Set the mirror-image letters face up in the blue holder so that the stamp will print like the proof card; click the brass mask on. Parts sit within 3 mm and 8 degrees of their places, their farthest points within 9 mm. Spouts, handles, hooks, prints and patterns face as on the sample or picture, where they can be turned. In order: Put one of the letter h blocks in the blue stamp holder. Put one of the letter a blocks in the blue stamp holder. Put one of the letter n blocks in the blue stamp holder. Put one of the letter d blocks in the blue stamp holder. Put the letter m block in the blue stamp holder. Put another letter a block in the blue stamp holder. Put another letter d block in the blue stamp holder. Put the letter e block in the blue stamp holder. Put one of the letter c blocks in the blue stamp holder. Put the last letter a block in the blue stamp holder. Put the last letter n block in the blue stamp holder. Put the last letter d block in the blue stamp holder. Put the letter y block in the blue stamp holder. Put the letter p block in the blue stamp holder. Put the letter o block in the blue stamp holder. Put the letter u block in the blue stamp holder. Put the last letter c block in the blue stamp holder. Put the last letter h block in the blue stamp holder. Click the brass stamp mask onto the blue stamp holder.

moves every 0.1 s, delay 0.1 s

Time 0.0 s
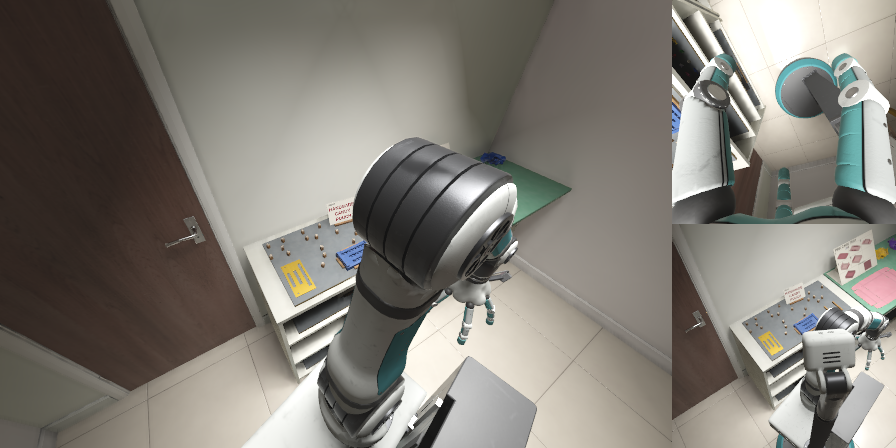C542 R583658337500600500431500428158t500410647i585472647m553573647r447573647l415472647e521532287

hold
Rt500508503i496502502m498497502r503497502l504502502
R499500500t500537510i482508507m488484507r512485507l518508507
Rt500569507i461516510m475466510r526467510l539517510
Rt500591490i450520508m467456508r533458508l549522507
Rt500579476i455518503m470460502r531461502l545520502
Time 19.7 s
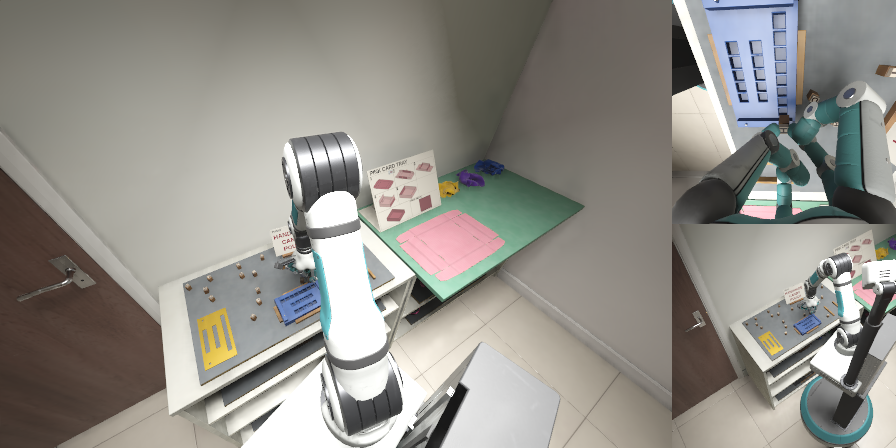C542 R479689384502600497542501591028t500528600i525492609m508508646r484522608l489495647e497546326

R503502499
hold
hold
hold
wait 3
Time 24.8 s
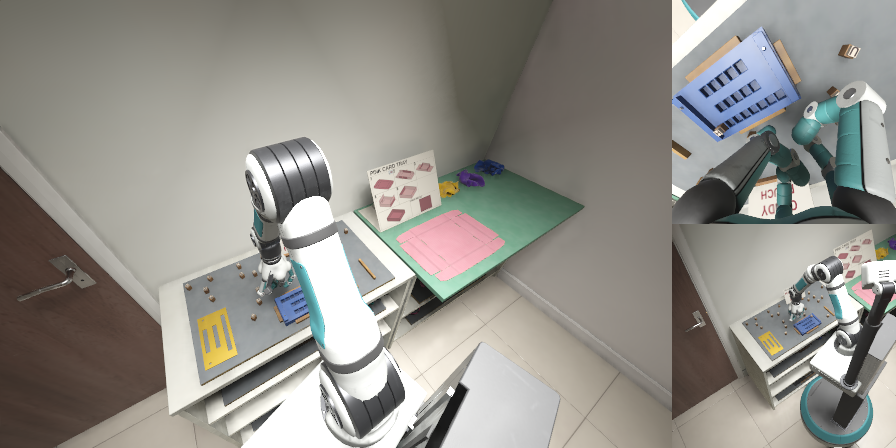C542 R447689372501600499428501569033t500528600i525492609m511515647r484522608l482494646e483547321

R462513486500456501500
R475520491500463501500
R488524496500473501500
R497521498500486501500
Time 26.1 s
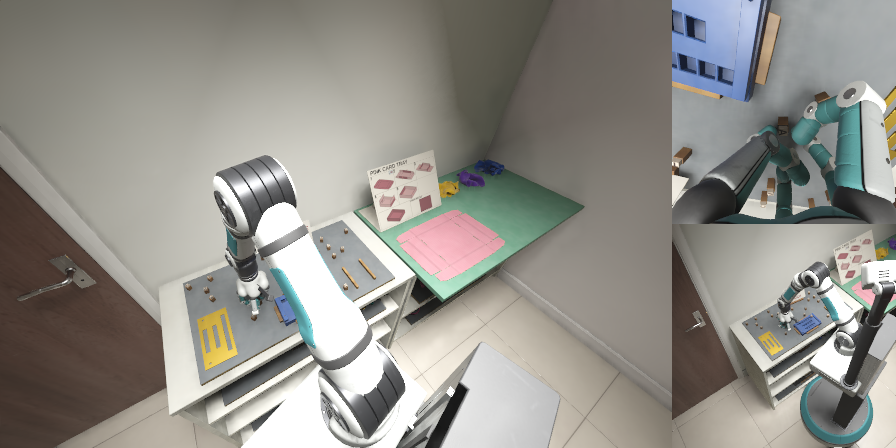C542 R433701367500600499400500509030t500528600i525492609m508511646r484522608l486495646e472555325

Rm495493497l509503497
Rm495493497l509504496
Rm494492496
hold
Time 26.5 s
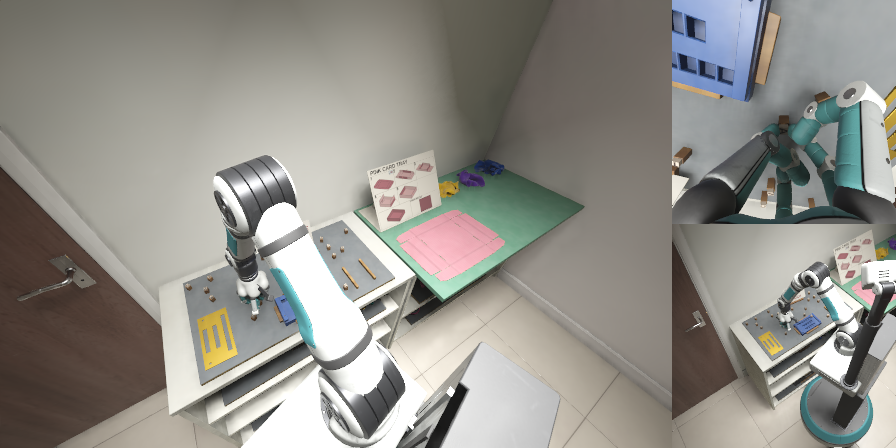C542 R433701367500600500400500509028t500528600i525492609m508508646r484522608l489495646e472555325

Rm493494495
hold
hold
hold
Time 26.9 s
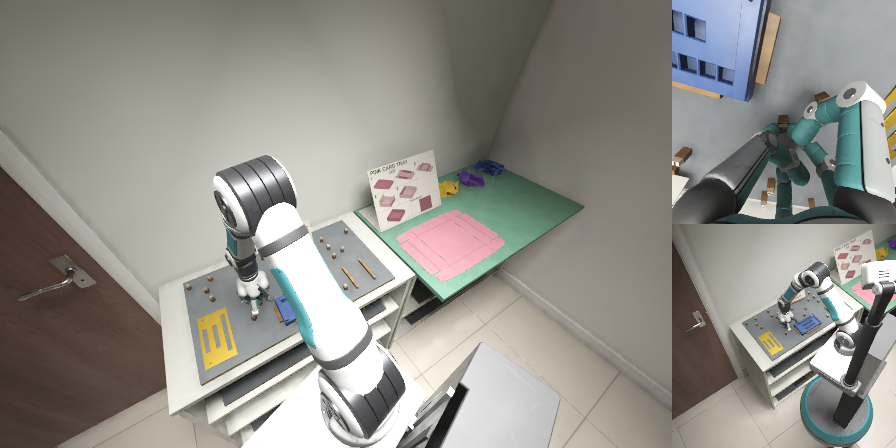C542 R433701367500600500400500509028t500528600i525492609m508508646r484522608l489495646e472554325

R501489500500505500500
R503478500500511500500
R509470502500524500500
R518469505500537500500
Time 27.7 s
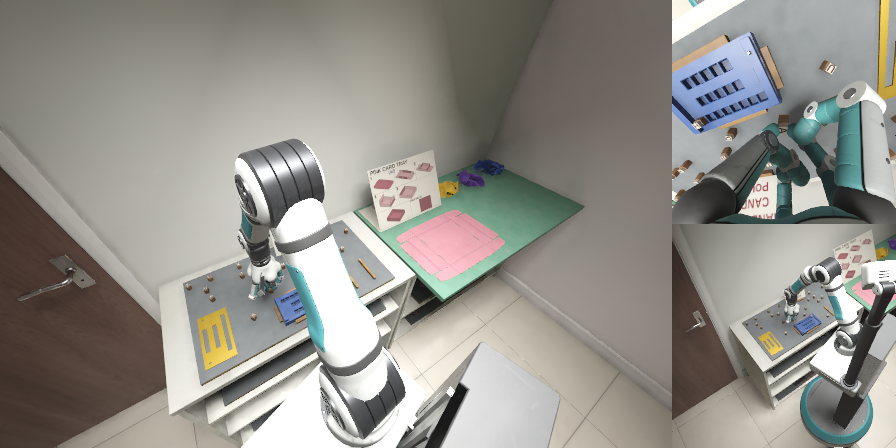C542 R449686372501600500444501583028t500528600i525492609m508508646r484522608l489495646e486545320

R547500515501550499500
R546500514500549499500
R543501513501547499500
R538502512501542499500
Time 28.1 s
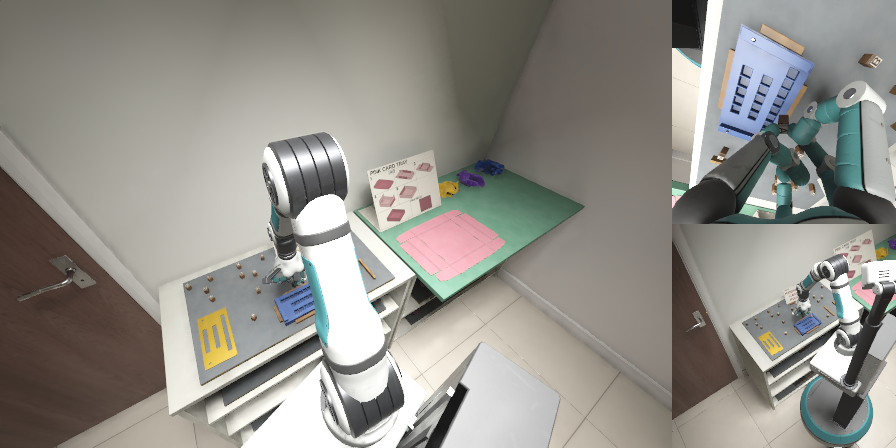C542 R468687379501600499513500599028t500528600i525492609m508508646r484522608l489495646e494544322

R527506508501531499500
R516509504500519499500
R507506501500509499500
hold
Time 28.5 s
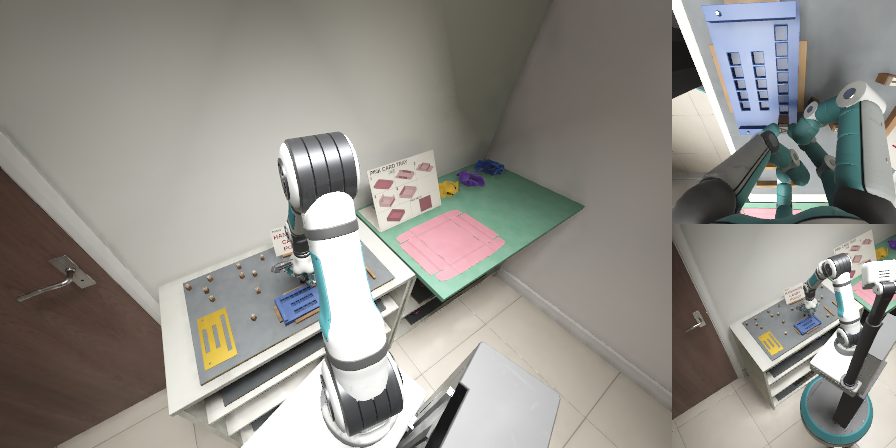C542 R476690381502600499544500590028t500528600i525492609m508508646r484522608l489495646e496545325

hold
hold
hold
R500506500501499498500
R499512499501499495500
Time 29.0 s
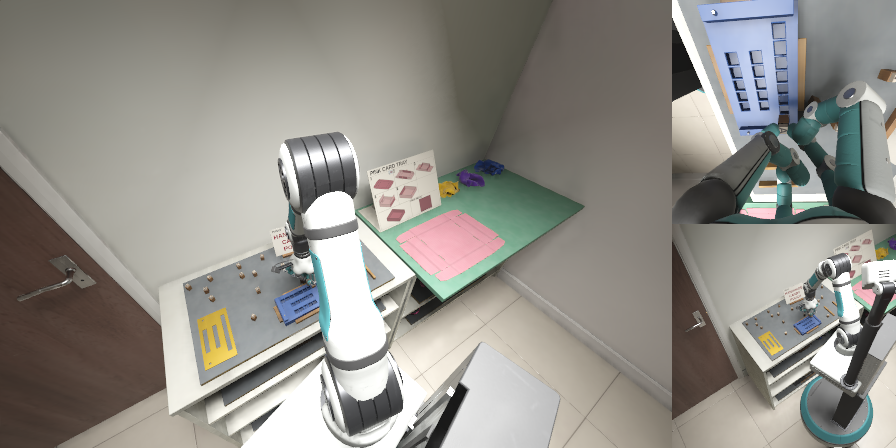C542 R476690381503600499544499590028t500528600i525492609m508508646r484522608l489495646e495546326

R499513499500499496500
R500511499
R501508500
R501507499
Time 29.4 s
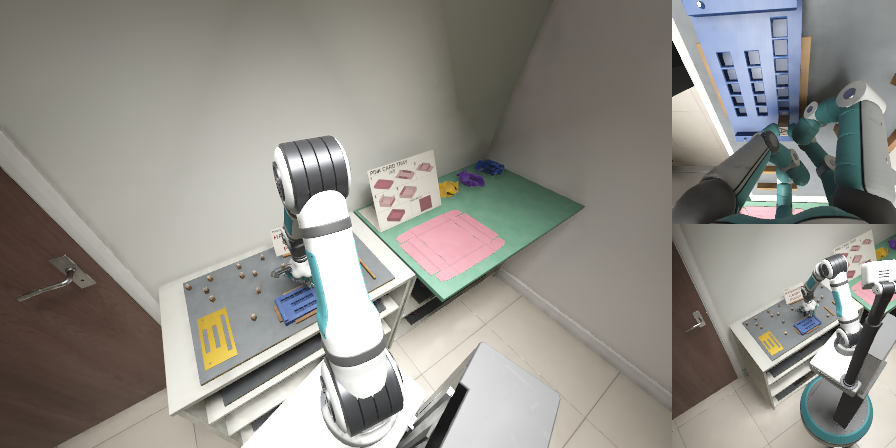C542 R476696381507600500543497590028t500528600i525492609m508508646r484522608l489495646e493548329

R501506500
R500506500
hold
R501501499
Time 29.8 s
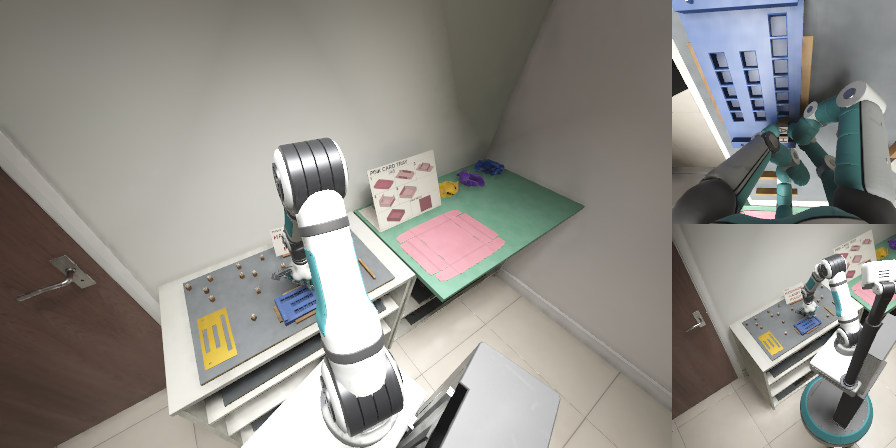C542 R476698381507600500543497590028t500528600i525492609m507508646r484522608l489495646e492550331

hold
hold
hold
Rm504505500l494498500
hold
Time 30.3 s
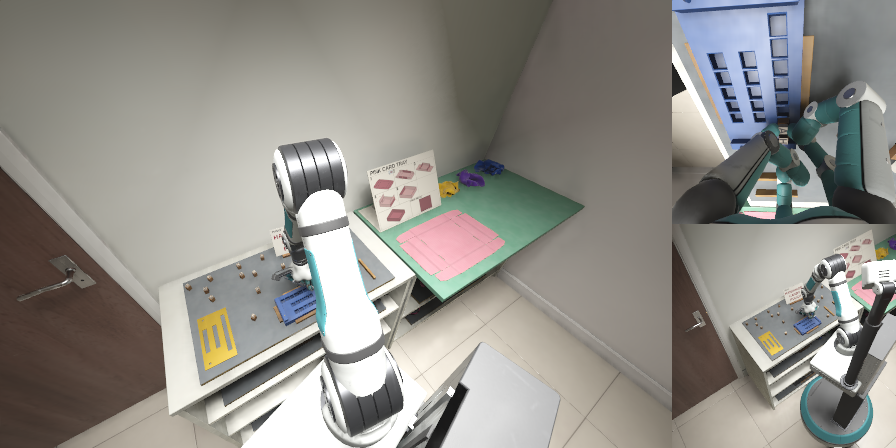C542 R476698381507600500543497590028t500528600i525492609m507508646r484522608l489495646e492550331

hold
Rm503505500l494498500
Rm502504501l498500500
Rm500502501l499501500
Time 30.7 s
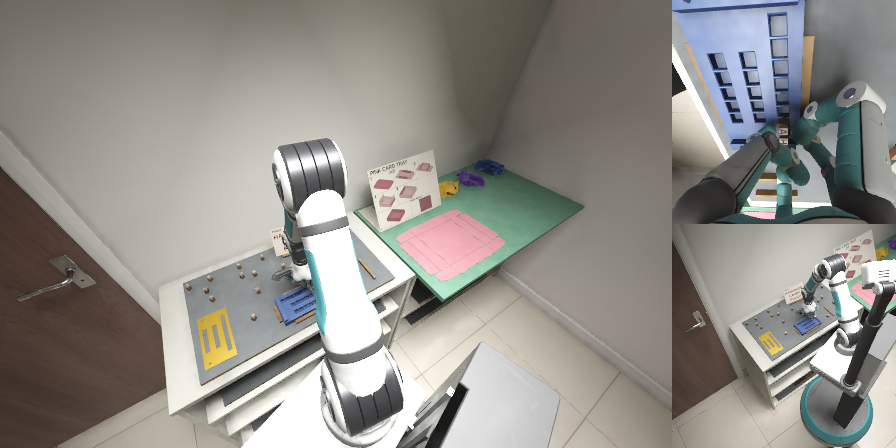C542 R476699381507600500543497590032t500528600i525492609m511513645r484522608l483493646e492550331

hold
Rl501501500
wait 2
R500488500500501500500
R496477501501503500500
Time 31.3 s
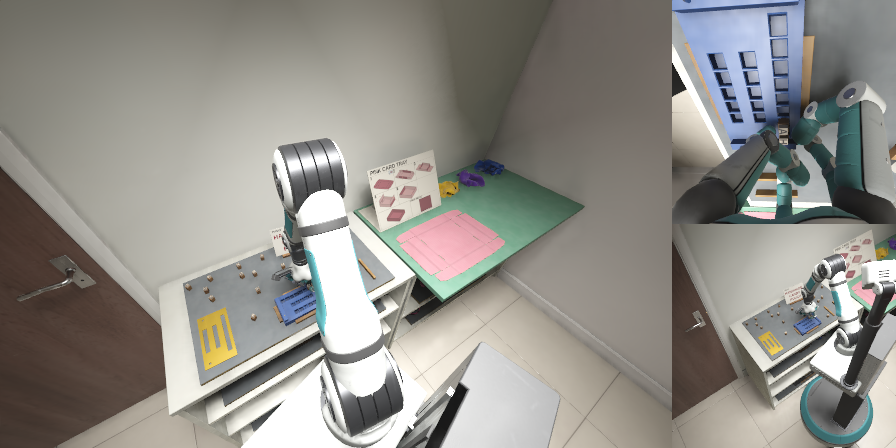C542 R476698381507600500543497590033t500528600i525492609m511515646r484522608l483494646e492550331

R478475505501511501500
R459480509501520501500
R445488513501525501500
R439495514501526502500
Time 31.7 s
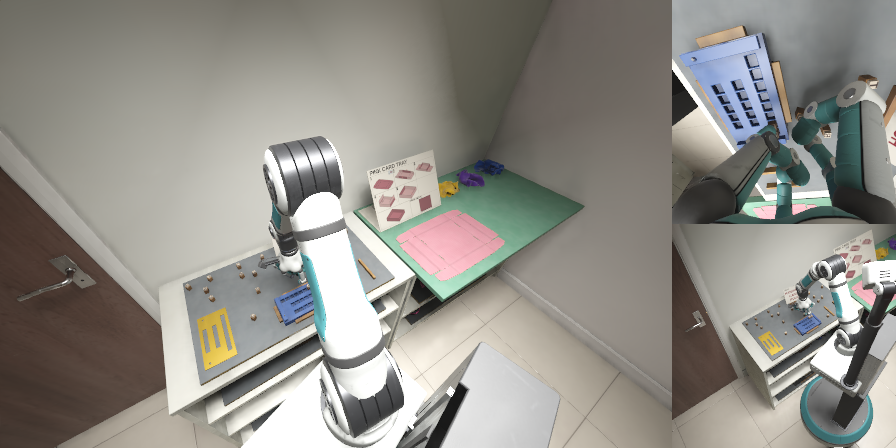C542 R464689384507600500561496579033t500528600i525492609m511515646r484522608l483494646e490547327

R437499514501526503500
R437499514502526503500
R438499514502527502500
R438500514501527502500
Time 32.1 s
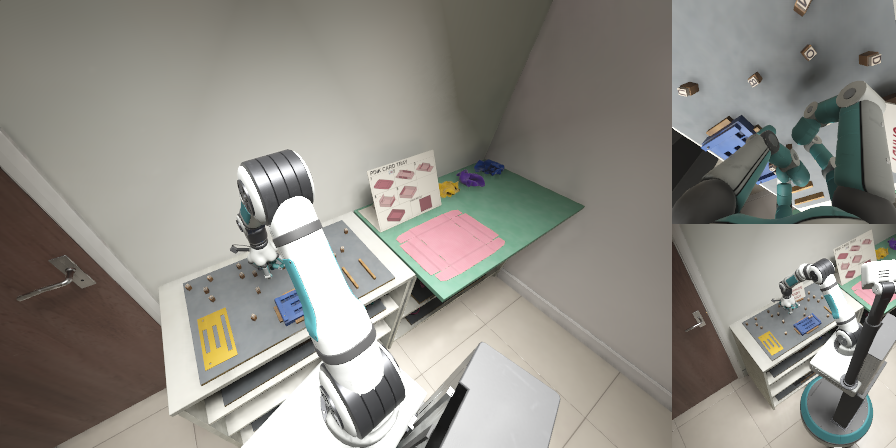C542 R437688390504600500586497550033t500528600i525492609m511515646r484522608l483494646e479554330

R439504514501526503500
R443509513501525503500
R460519509500521503500
R478527505500516502500
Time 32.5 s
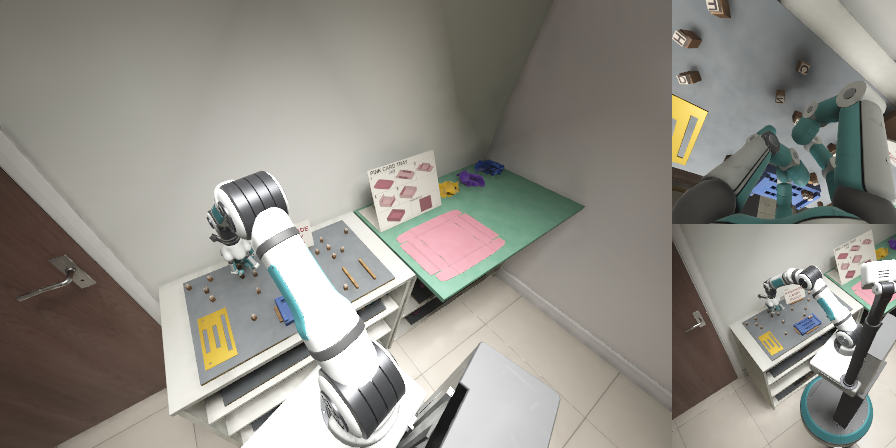C542 R410693396501600499599499512033t500528600i525492609m511515646r484522608l483494646e465570335

R493524503501509501500
R499516501501503501500
R502507500
hold
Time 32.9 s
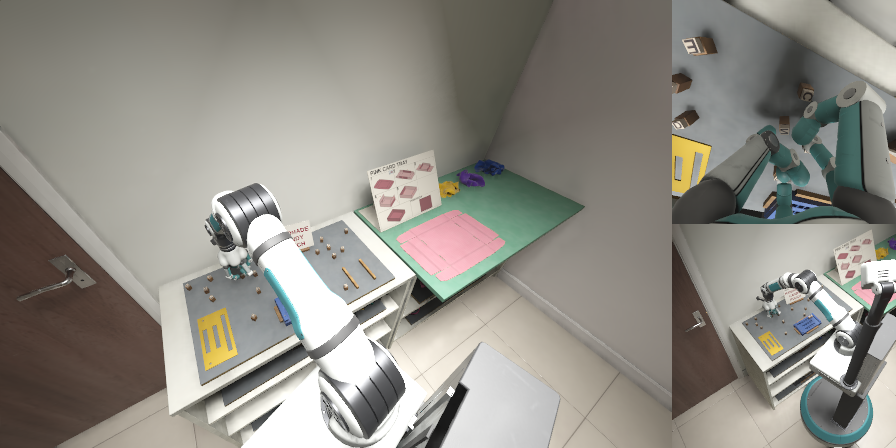C542 R408701397500600500600500503033t500528600i525492609m511515646r484522608l483494646e462575337

hold
hold
hold
Rm495494499l507503499
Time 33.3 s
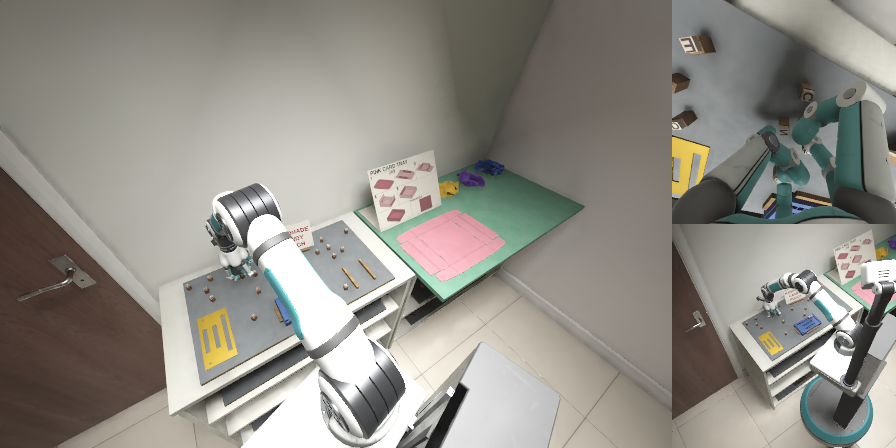C542 R408701397500600500600500503033t500528600i525492609m511515646r484522608l483494646e462575337

hold
Rm495494498l507503498
Rm494492496l509503497
Rm493491495l509503496
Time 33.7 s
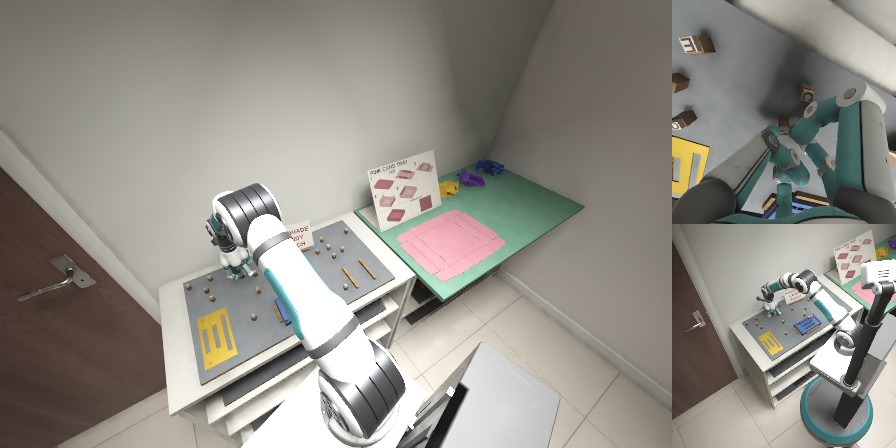C542 R408701397500600500600500504029t500528600i525492609m508510646r484522608l488496646e462575337

hold
Rm493494495l508504496
Rl508505495
hold
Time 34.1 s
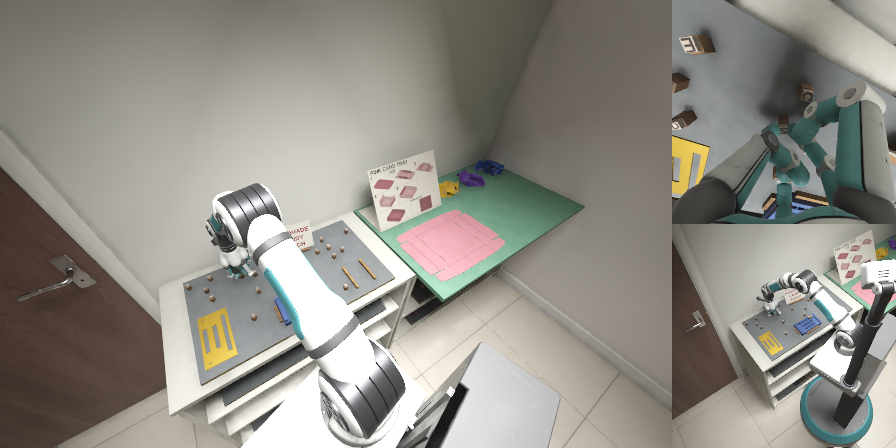C542 R408701397500600500600500504028t500528600i525492609m508508646r484522608l489495646e462575337

hold
R501488499500498500500
R504475499500494500500
R517466495500486500500
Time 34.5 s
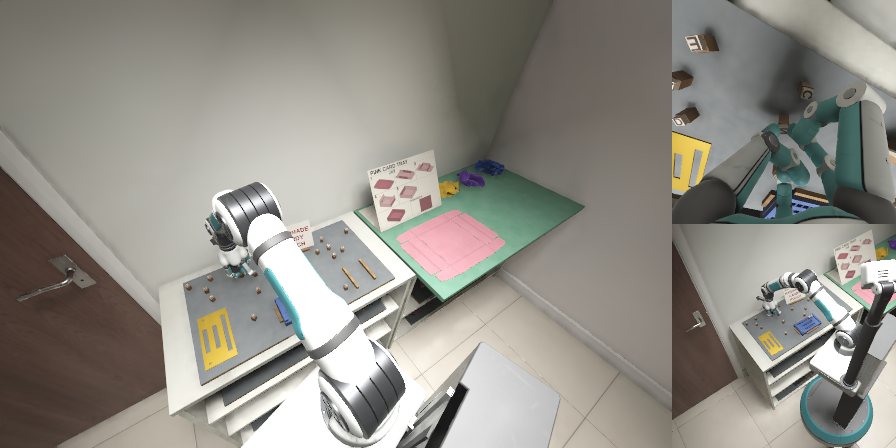C542 R408696397500600500600500507028t500528600i525492609m508508646r484522608l489495646e463572336

R534466491500478500500
R551476486500474499500
R561489483500472499500
R565498482500471498500
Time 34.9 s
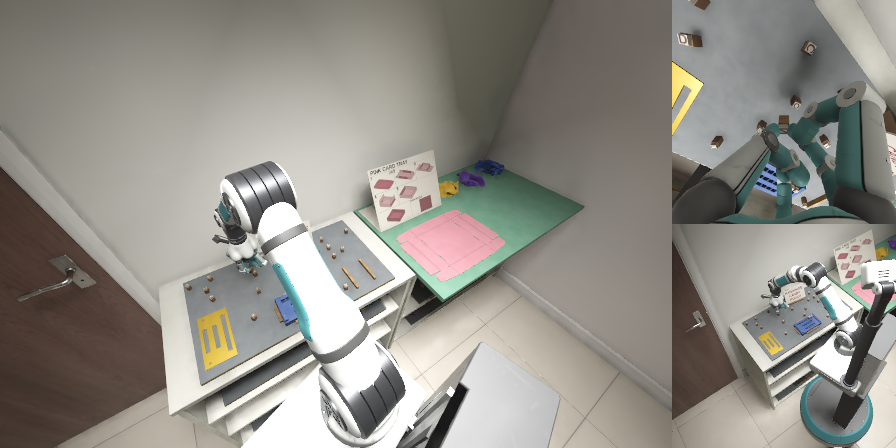C542 R424686392501600501593499537028t500528600i525492609m508508646r484522608l489495646e471561331

R565500482500471498500
R565500481499472498500
R565499481499472499500
R561500482499473499500
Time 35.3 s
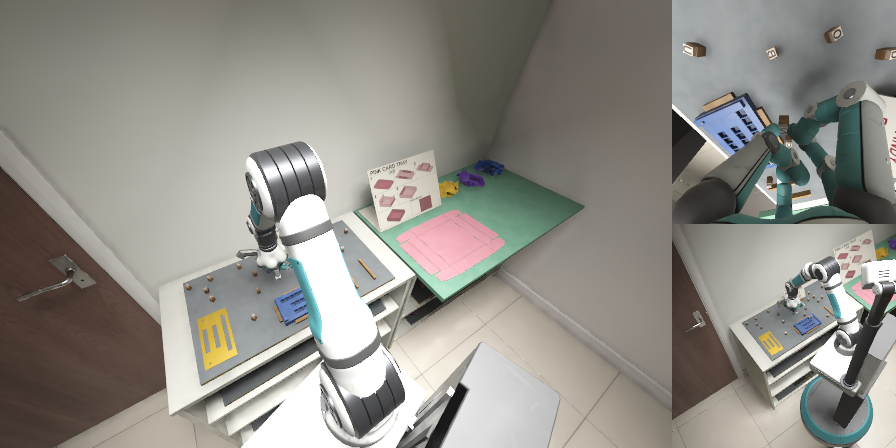C542 R455686384502600501565498576028t500528600i525492609m508508646r484522608l489495646e488547325

R555502484499476498500
R539506489500482498500
R522509493500489499500
R509507497500495499500
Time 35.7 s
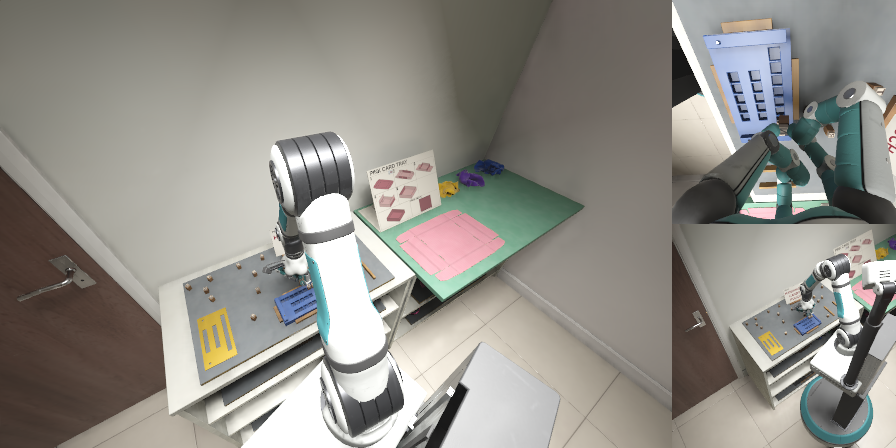C542 R471688379502600501544498590028t500528600i525492609m508508646r484522608l489495646e494544323

hold
hold
R501499499500500500500
hold
hold
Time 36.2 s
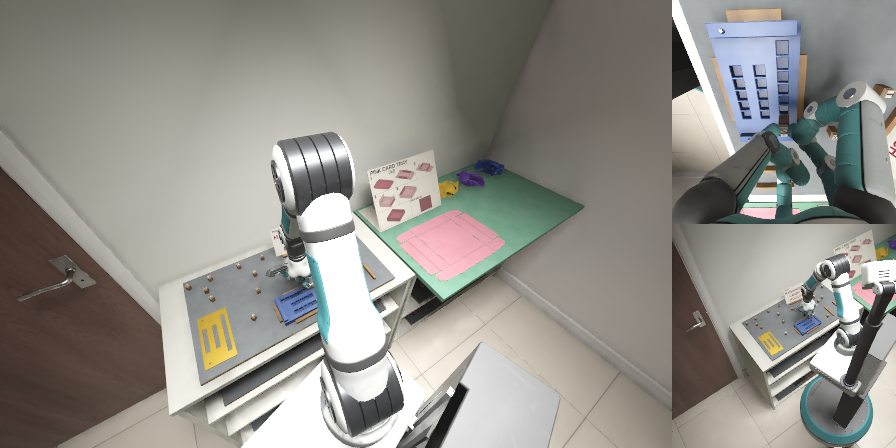C542 R472690379503600501541498591028t500528600i525492609m508508646r484522608l489495646e494544323

hold
R500506499500500498500
R499512499501500495500
R499513500
R500510500
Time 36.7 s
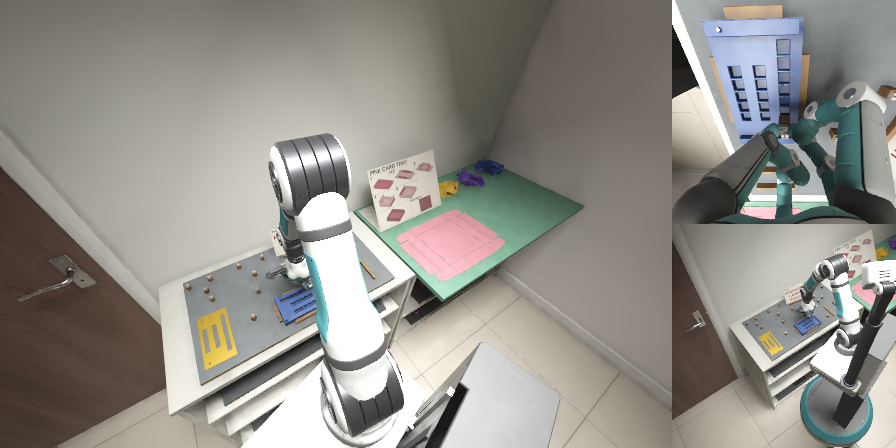C542 R472693379507600502541495591028t500528600i525492609m508508646r484522608l489495646e492547326

R502508499500501500500
R501507499
R500506500
R501506500
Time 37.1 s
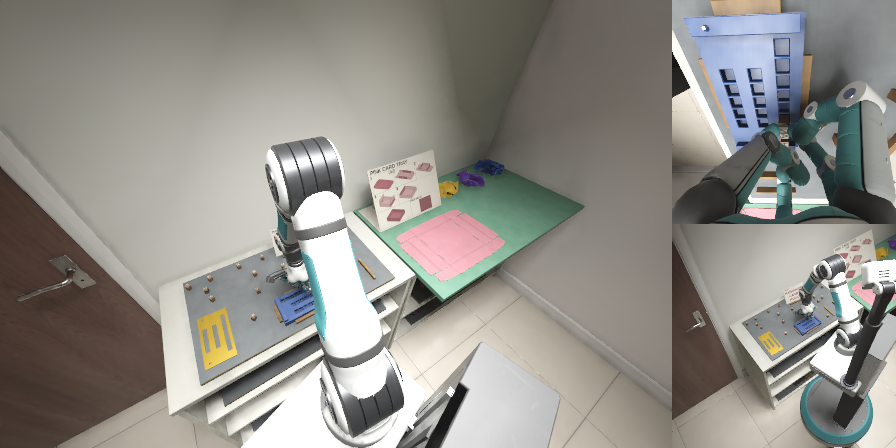C542 R472697379508600502542495591028t500528600i525492609m508508646r484522608l489495646e490549328

R501503499
hold
hold
hold
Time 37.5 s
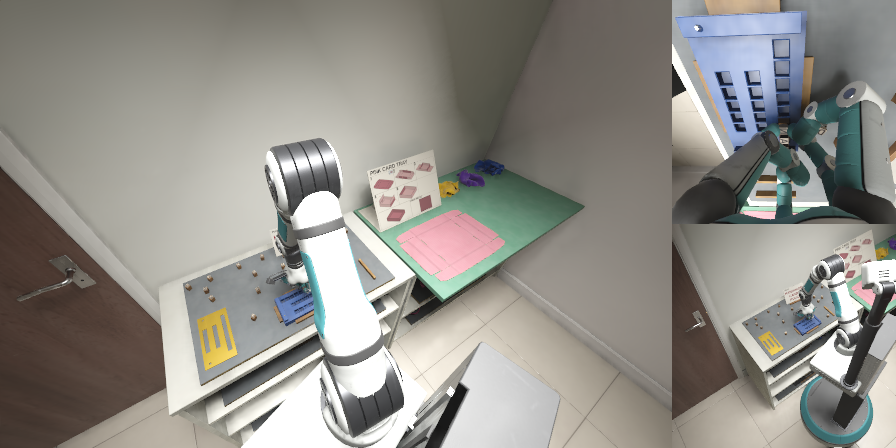C542 R472698379508600502542495591028t500528600i525492609m508508646r484522608l489495646e490549329

hold
Rm504505500l494498500
hold
hold
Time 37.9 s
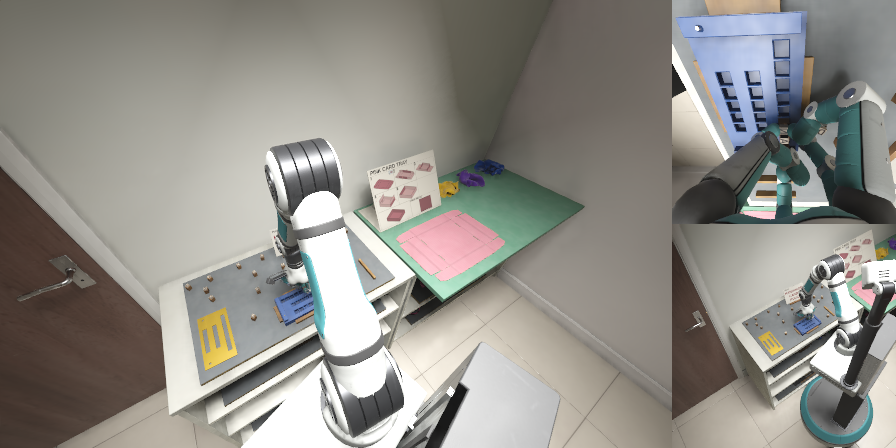C542 R472698379508600502542495591029t500528600i525492609m509510645r484522608l488494646e490549329

Rm503505500l494498500
Rm501504501l497500501
Rm500502501l499501501
hold
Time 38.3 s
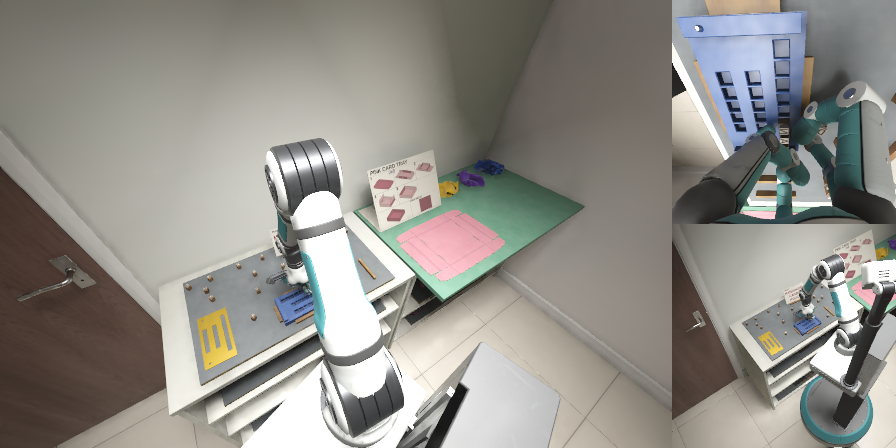C542 R472698379508600502542495591034t500528600i525492609m512515646r484522608l482493647e490549329

hold
hold
R501490500500499500500m499500500
R501481501500495500500
R500477505499483501500
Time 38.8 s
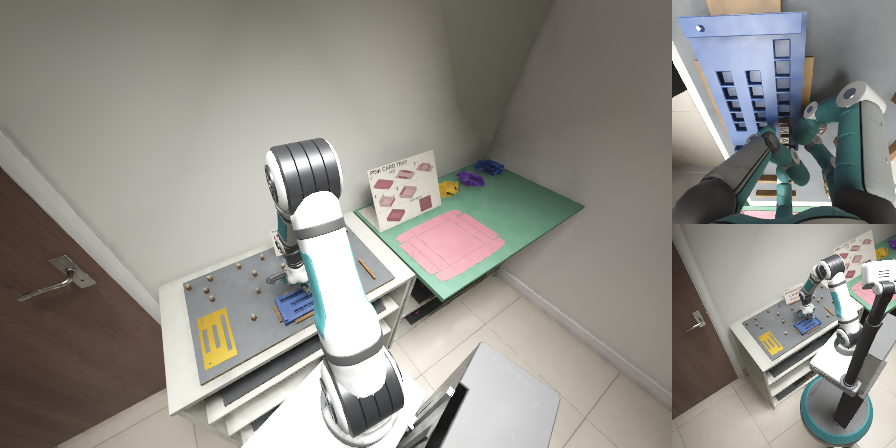C542 R472696379508600502541495591033t500528600i525492609m511515647r484522608l483494647e491547326

R498480510497469501500
R495488518496460502500
R494497523497456503500
R495508521498455503500
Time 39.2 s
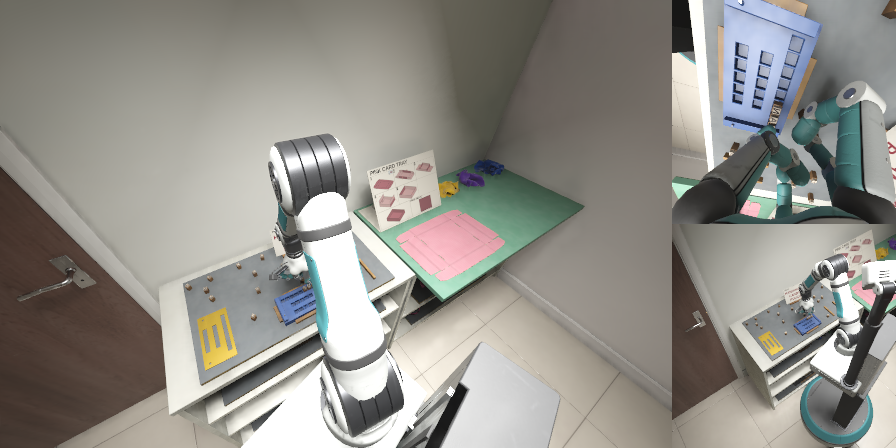C542 R470689385505600501495499600033t500528600i525492609m511515647r484522608l483494647e493547327

R497517515498457502500
R499521508499465502500
R500520502500476502500
R501516499500487501500
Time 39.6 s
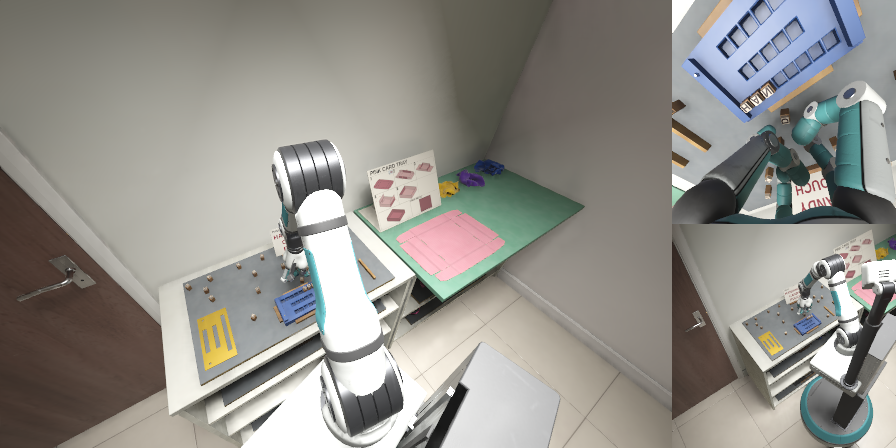C542 R469696390501600500442501582033t500528600i525492609m511515647r484522608l483494647e491553334

R501512499
R501506500
hold
hold
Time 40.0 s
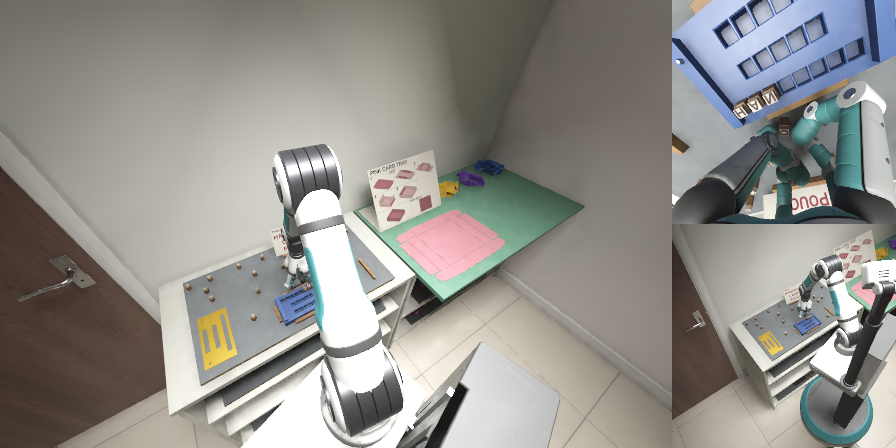C542 R469701390500600500436501577033t500528600i525492609m511515647r484522608l483494647e491555336

hold
R500500499
hold
hold
hold
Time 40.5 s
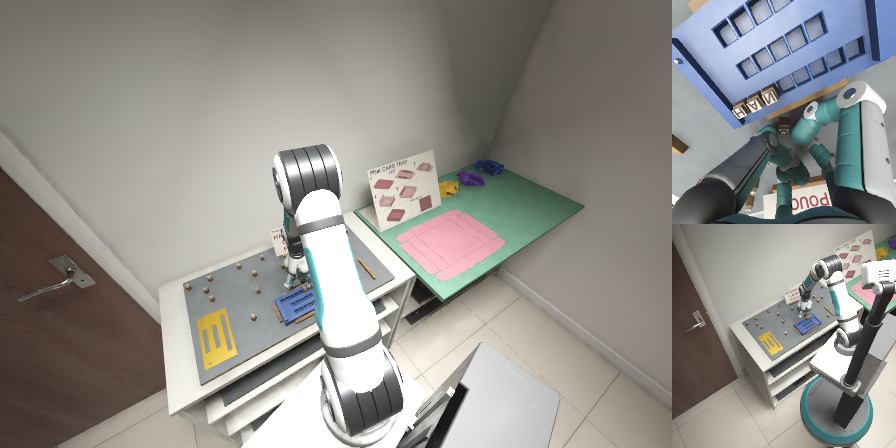C542 R469701390500600500437500577033t500528600i525492609m511515647r484522608l483494647e490555336

R501499499m496494498l508503498
hold
Rm496494498l508503498
Rm495493498l509503496
Rl510504495
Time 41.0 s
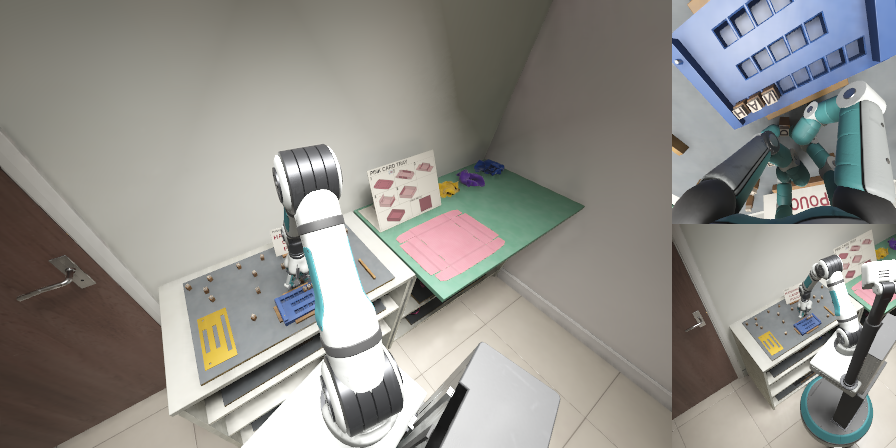C542 R469701390500600500437500577030t500528600i525492609m508511646r484522608l489496646e490555336

hold
Rm493493496
Rl507504496
hold
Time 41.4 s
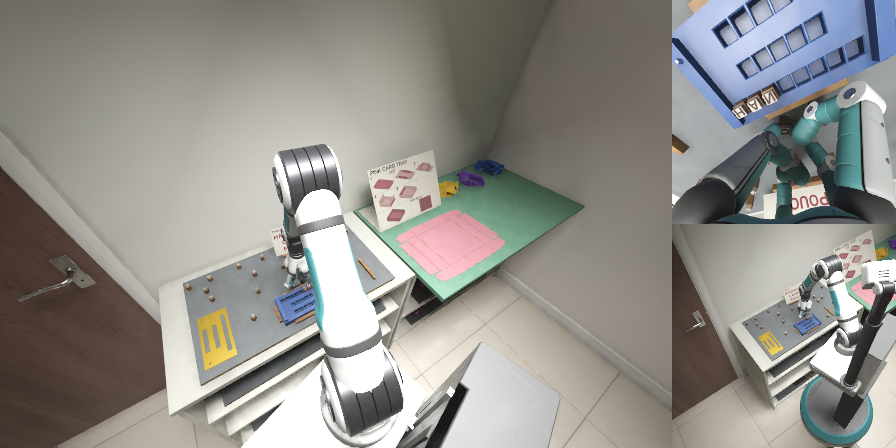C542 R469701390500600500437500577029t500528600i525492609m508509647r484522608l491495646e491555336

Rl507505495
hold
hold
R501491500500503500500
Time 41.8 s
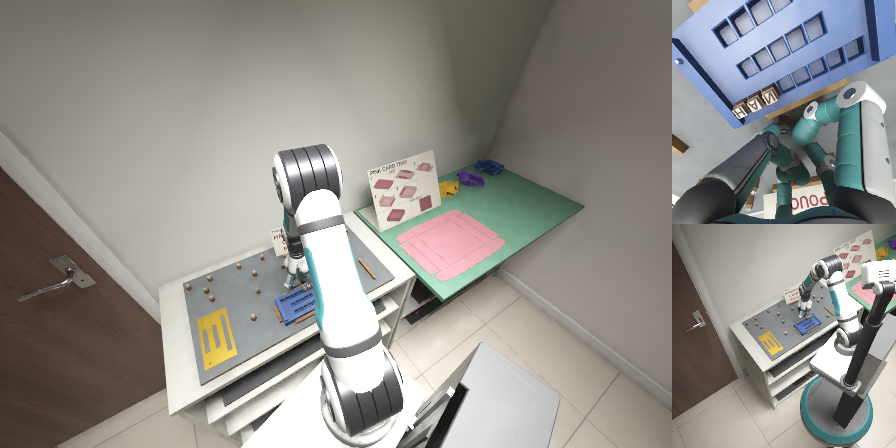C542 R469701390500600500437500577029t500528600i525492609m508509647r484522608l490495646e491555336

R501483499500508501500
R501475498500520501500
R501472494500532501500
R500474485500540501500
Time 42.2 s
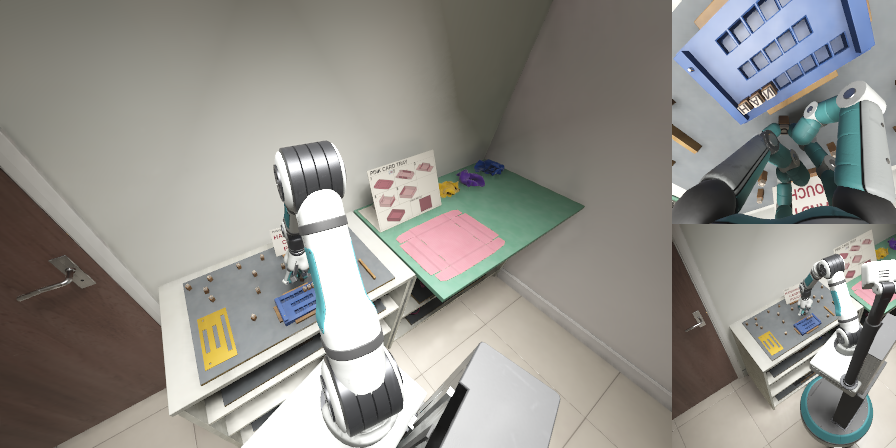C542 R469693390499600500454500589029t500528600i525492609m508509647r484522608l490495646e493549330

R501480475499543501500
R501491472499542501500
R500500474499537501500
R500507482499526501500
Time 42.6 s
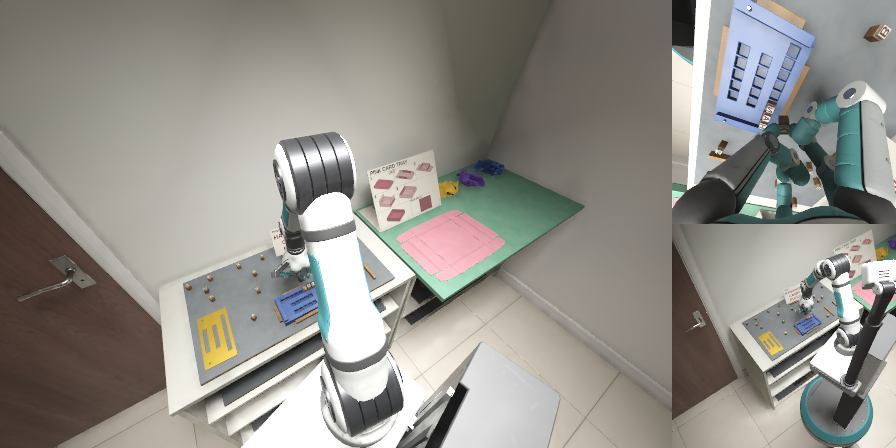C542 R469687380498600500513500599029t500528600i525492609m508509647r484522608l490495646e495544322

R501509491500516501500
R502506496500508500500
R501502499
hold
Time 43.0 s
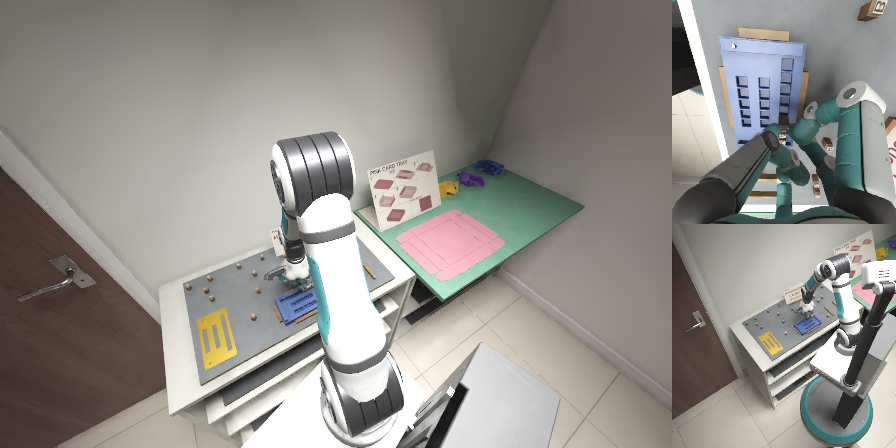C542 R469690376498600500534500594029t500528600i525492609m508509647r484522608l490495646e494544322

hold
hold
R500505499502500501500
R500511499504501501500
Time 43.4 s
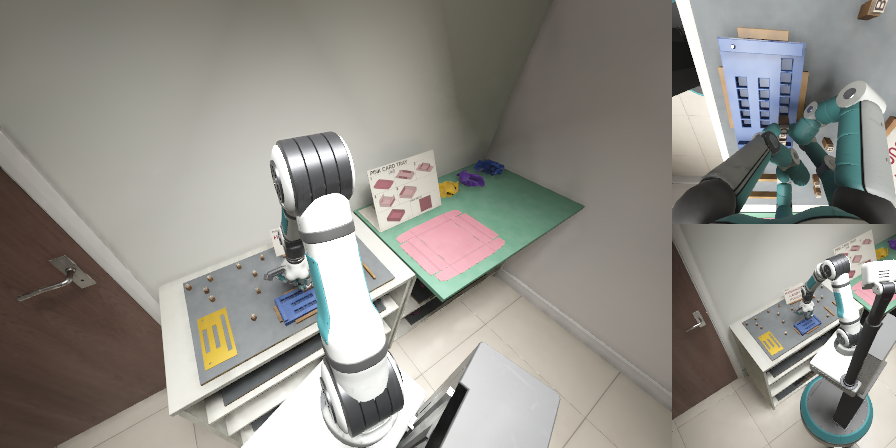C542 R469690376497600501534500594029t500528600i525492609m508509647r484522608l490495646e494544323

R501512499
R501510499
R501509499501500500500
R501507499
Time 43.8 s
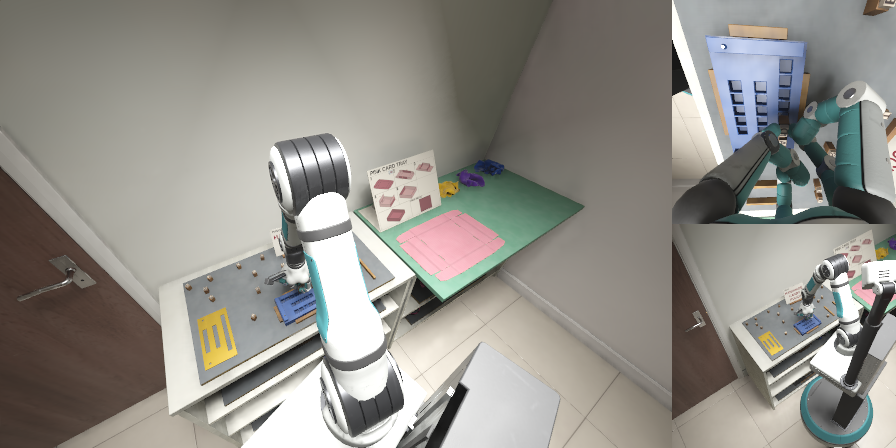C542 R469695376497600504535497594029t500528600i525492609m508509647r484522608l490495646e493546325

R501506499
R501506500
hold
hold
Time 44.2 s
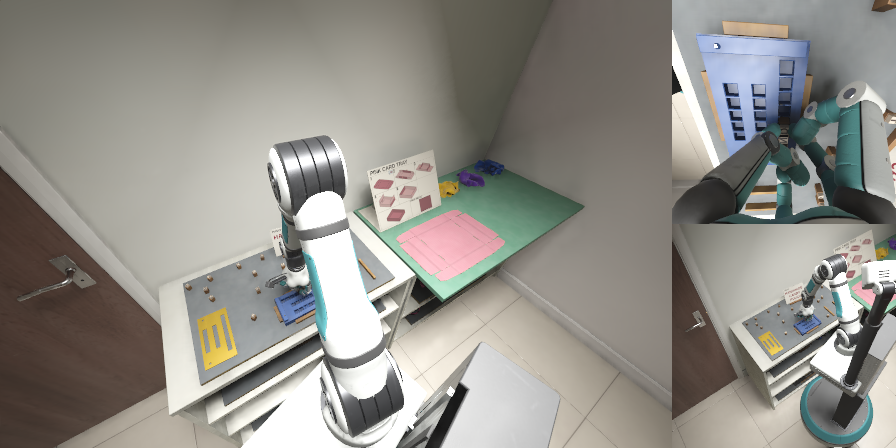C542 R469698376497600504535497594029t500528600i525492609m508509647r484522608l490495645e492547327

hold
hold
hold
Rm504505500l494498500
hold
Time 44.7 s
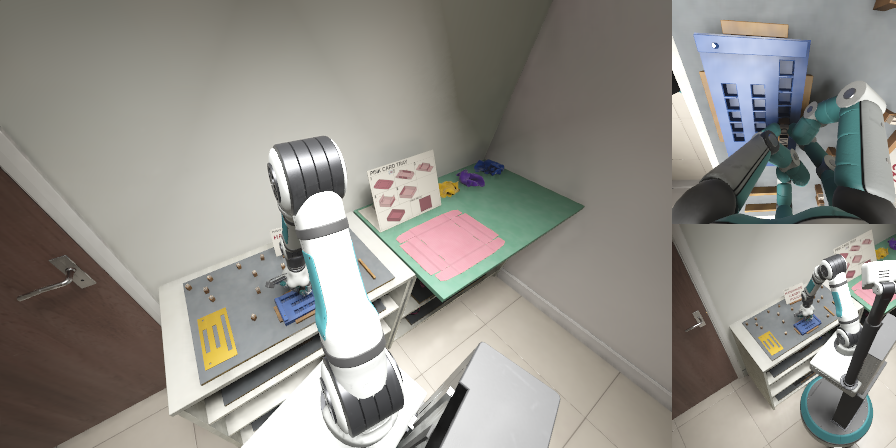C542 R469698376497600505535497594029t500528600i525492609m508509647r484522608l490494645e492547327

Rl494498500
Rm504505500l494499500
Rm501503500l496500501
Rm499501500l498501501
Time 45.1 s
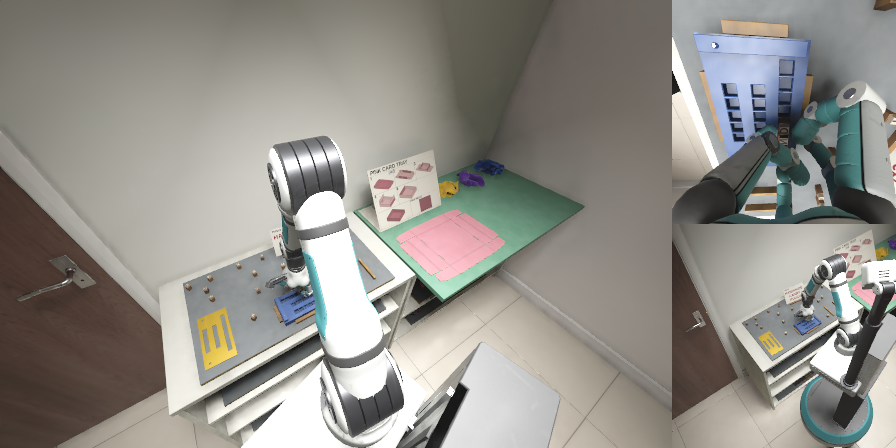C542 R469698376497600505535497594034t500528600i525492609m512515646r484522608l482493646e492547327

hold
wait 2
R501489499
R505478500500501500500
R523475503499503500500
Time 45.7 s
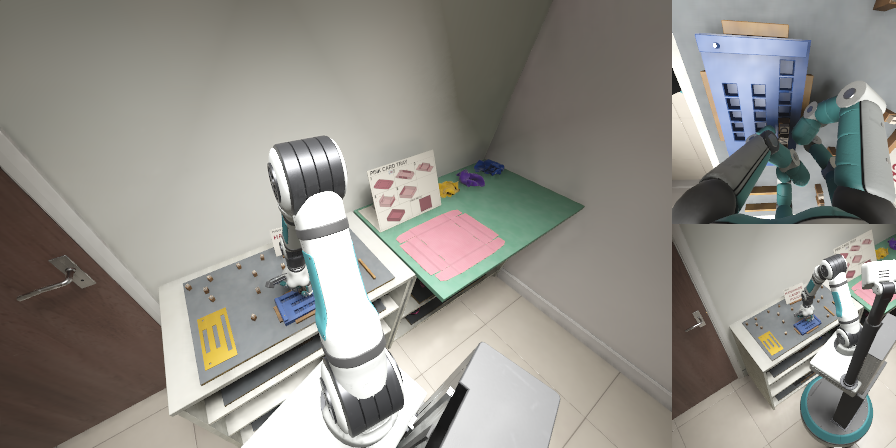C542 R469697376497600504535497594033t500528600i525492609m511515647r484522608l482494646e492547326

R543479507498505499500
R557488510498506499500
R563496510498506499500
R564504509498507499500
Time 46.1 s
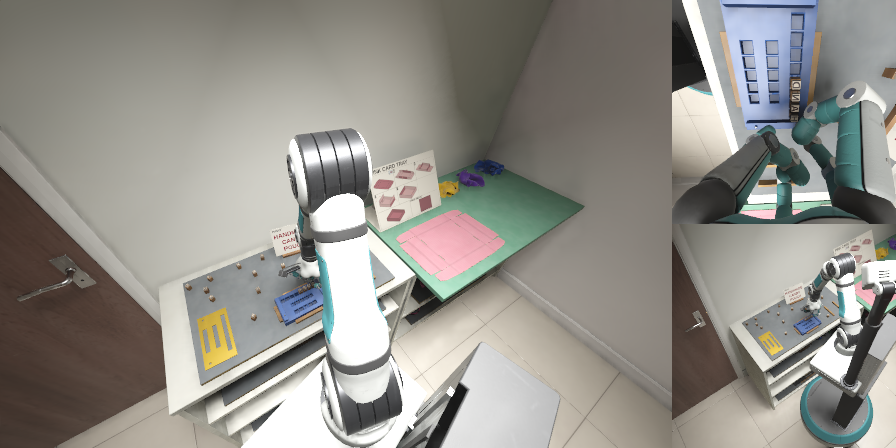C542 R487688380498600502541499591033t500528600i525492609m511515647r484522608l482494646e504542322

R560511509498507498500
R542521506499505498500
R523527504499503498500
R509525501500502499500
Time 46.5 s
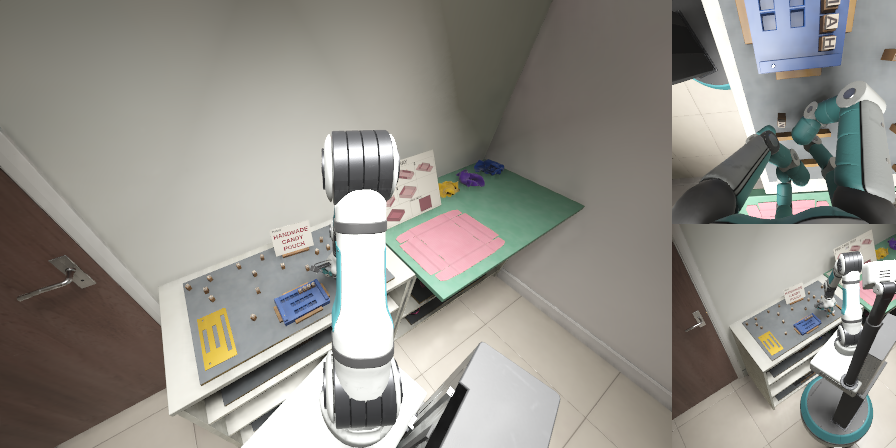C542 R508695383499600500549501587033t500528600i525492609m511515647r484522608l482494646e511547330

R503517500
R500508499
hold
hold
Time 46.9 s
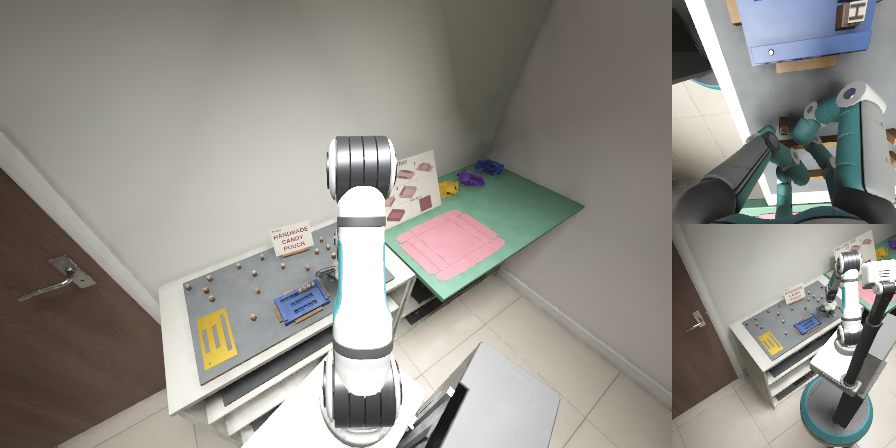C542 R510701383500600500550500587033t500528600i525492609m511515647r484522608l482494646e511549334

hold
hold
Rm495494498l506503499
hold
Rm495493498l507503499
